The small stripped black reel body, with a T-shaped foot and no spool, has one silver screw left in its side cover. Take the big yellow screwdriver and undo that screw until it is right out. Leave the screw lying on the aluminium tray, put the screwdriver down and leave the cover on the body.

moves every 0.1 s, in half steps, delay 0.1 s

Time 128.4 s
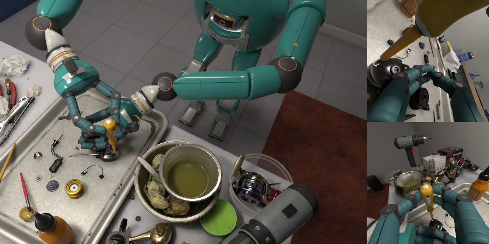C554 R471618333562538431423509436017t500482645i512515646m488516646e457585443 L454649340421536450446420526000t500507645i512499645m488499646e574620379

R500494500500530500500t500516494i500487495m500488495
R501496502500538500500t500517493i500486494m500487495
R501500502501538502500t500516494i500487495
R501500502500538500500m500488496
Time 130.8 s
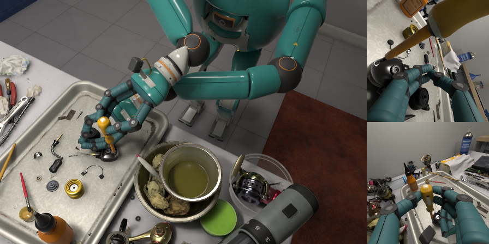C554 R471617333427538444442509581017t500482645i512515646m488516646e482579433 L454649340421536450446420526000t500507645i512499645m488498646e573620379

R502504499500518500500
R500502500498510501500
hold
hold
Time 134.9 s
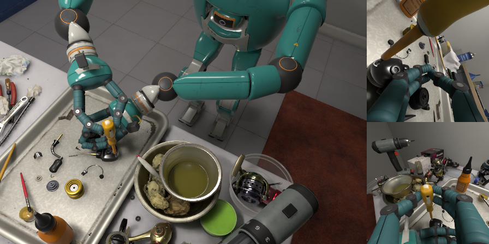C554 R471618333543538418410508457017t500482645i512515646m488516646e454574451 L454649340421536450446420527000t500507645i512499645m488499646e574620378

R498508496501464502500
R500508500503478501500
R500508500502492499500
hold
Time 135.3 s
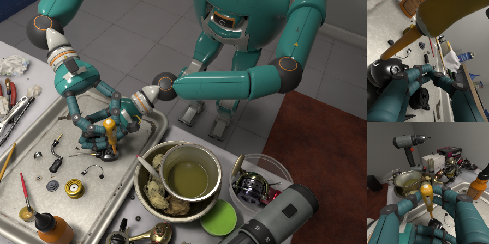C554 R471618333561539431423508437017t500482645i512515646m488516646e458584443 L454649340421536450446420526000t500507645i512499645m488499646e574620379

hold
R502502499
R504496500501502502500
R503494501500514500500
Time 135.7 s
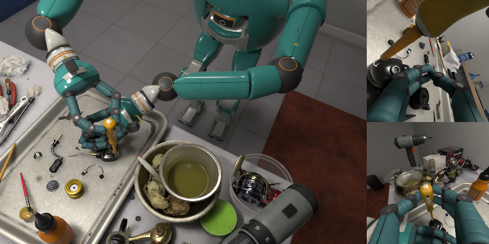C554 R471618333562538431424508436017t500482645i512515646m488516646e458584443 L454649340421536450446420526000t500507645i512499645m488499646e574620378

R500494500500530500500t500518493i500486494m500487495
R501496502500536500500t500516494i500487495m500488496
R503498501500538500500t500518492i500485494m500486494
R502500499500538500500t500516493i500487495m500488495
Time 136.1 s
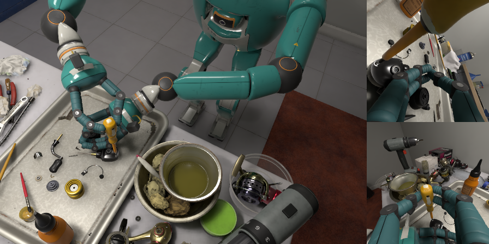C554 R471617333548538421413508451017t500482645i512515646m488516646e455575449 L454649340421536450446420526000t500507645i512499645m488498646e574620378

R500502500500538500500
R501502502500538500500
R503502501501536502500
R502502499501536502500
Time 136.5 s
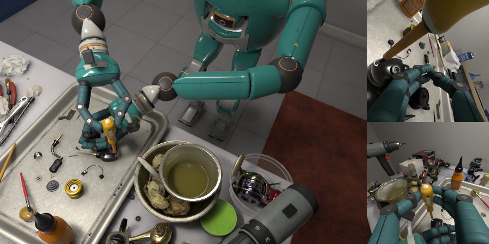C554 R471617333524538411403509478017t500481645i512515646m488516646e452570455 L454649340421536450446420526000t500507645i512499645m488498646e574620378

R502502499500538500500
R500502500500538500500
R499500498500538500500
R504500498500538500500
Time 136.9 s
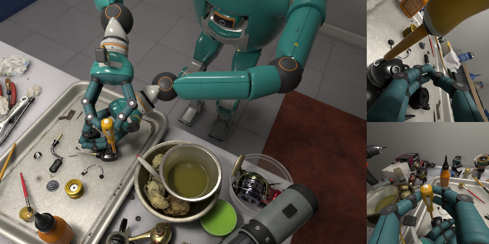C554 R471617333498539408401508506017t500481645i512515646m488516646e450575455 L454649340421536450446420526000t500507645i512499645m488498646e574620378

R504500498500538500500
R504500498500538500500
R504500498500538500500
R504502498501538502500
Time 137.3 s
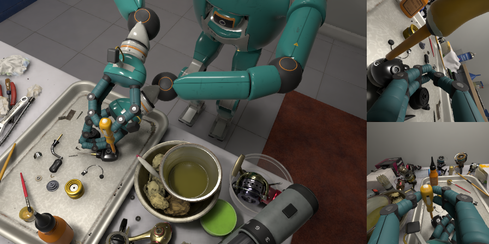C554 R471617333472539412406509534017t500481645i512515646m488516646e456575449 L454649340421536450446420526000t500507645i512499645m488498646e574620378

R503502496501538502500
R503500496500538500500t500518492i500486494m500487495
R504500495500538500500t500516494i500487495m500488496
R505502497500538500500
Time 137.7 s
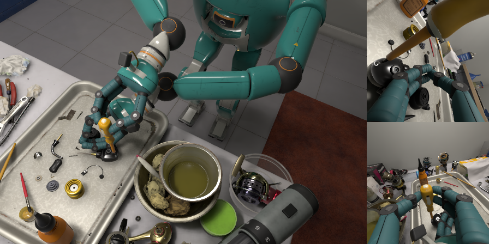C554 R471617333448539424420508559017t500482645i512515646m488516646e467576441 L454649340421536450446420526000t500507645i512499645m488498646e574620378

R505502497500536500500
R503502496498536501500
R503502496499536503500
R504502498501528502500
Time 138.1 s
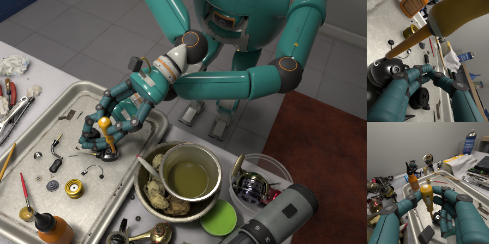C554 R472617333429539441439509579017t500481645i512515646m488516646e481580433 L454649340421536450446420526000t500507645i512499645m488498646e574620378

R504502498500518500500
R500504500500510500500
hold
R499500498
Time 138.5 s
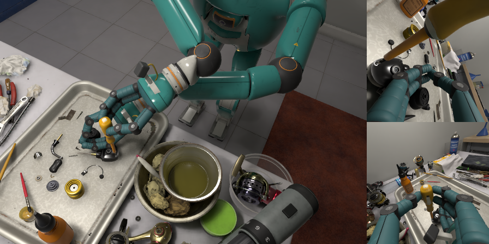C554 R472618333421539453452508588017t500481645i512515646m488516646e491586429 L454649340421536450446420526000t500507645i512499645m488498646e574620378

hold
hold
R501502497
R501502497502500499500
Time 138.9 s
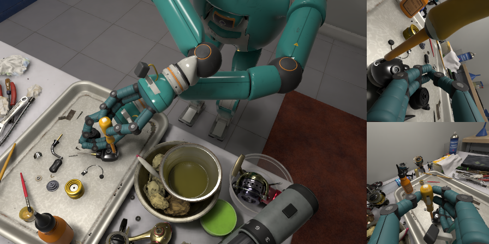C554 R472618333420539453453508588017t500481645i512515646m488516646e491586429 L454649340421536450446420526000t500507645i512499645m488498646e574620378

R502504499
R500504500
R500506500
R499506498
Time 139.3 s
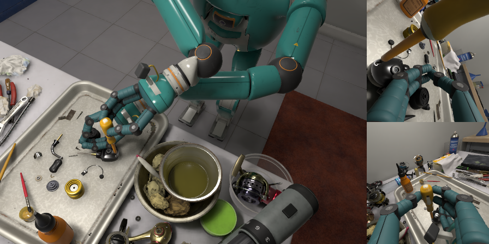C554 R472618333421539454453508588017t500481645i512515646m488516646e491586429 L454649340421536450446420526000t500507645i512499645m488498646e574620378

R499508498
Rt500518492i500486494m500487495
Rt500520491i500484493m500485494
Rt500523489i500483492m500483493
Rt500524489i500482492
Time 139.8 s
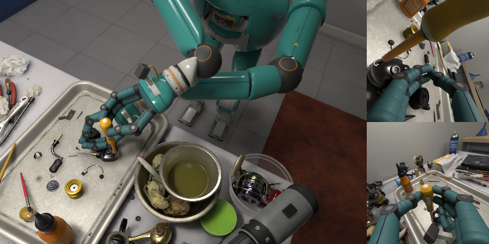C554 R472618333420539453453508588017t500482645i512515646m488516646e491586429 L454649340421536450446420526000t500507645i512499645m488498646e574620378

hold
R499508498501496497500t500523489
R497508499501482497500
R496508500500468500500
R493508504500462500500
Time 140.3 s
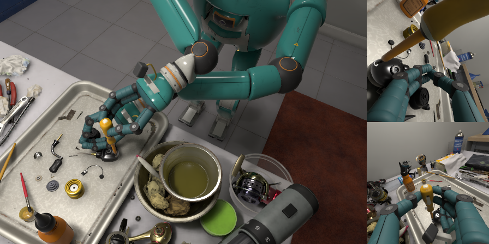C554 R472618333425539446445508583017t500482645i512515646m488516646e487584430 L454649340421536450446420527000t500507645i512499645m488499646e574620378

R495508503502462499500e431468536
R494508501502460499500e438470536
R494508501502460499500e436480537
R494508501502460499500
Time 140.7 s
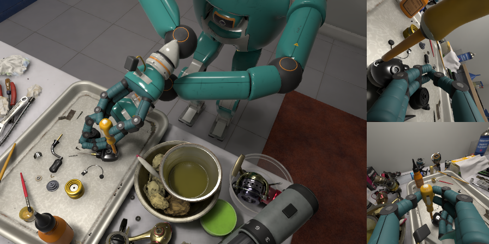C554 R472618333443538427423508564017t500482645i512515646m488516646e473577438 L454649340421536450446420526000t500507645i512499645m488499646e574620378

R496508500502460499500
R494508501502460499500
R494508501502460499500
R494508501502460499500
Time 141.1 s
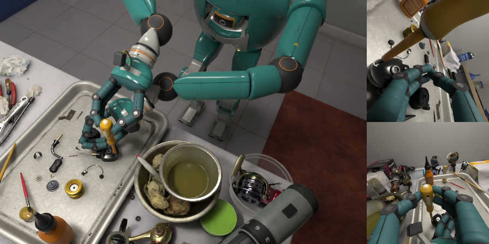C554 R471618333467539414408508539017t500482645i512515646m488516646e460575446 L454649340421536450446420526000t500507645i512499645m488499646e574620379

R493508499502460499500
R495508498502460499500 L500510500
R495508498502460499500e477498524
R496510500502458499500e487490521
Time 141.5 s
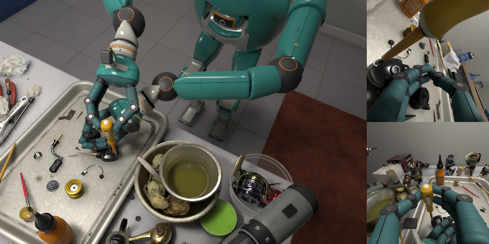C554 R471618333493539408401508511017t500482645i512515646m488516646e450576453 L454649340421536450446420527000t500507645i512499645m488499646e574620378

R496510500503460501500e503480510
R495510498500460500500
R495508498500460500500e537468484
R495506498500460500500e534484479
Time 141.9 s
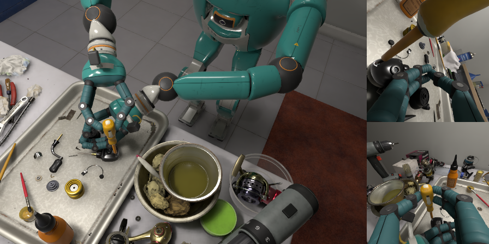C554 R471618333521538410402508481017t500482645i512515646m488516646e451572455 L454649340421536450446420527000t500507645i512499645m488499646e574620378

R496506497503460501500e515514478
R496506497503460501500
R497508499502460499500
R499508498500460500500
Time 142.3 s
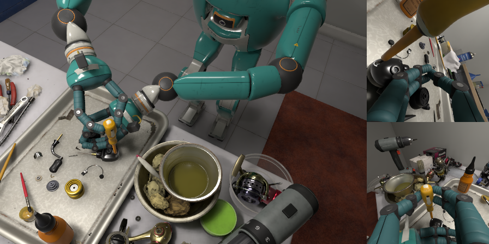C554 R471618333546539420412508453017t500482645i512515646m488516646e455573451 L454649340421536450446420527000t500507645i512499645m488499646e574620378

R498508496500464500500
R499508498502478499500
hold
R498508501501498502500
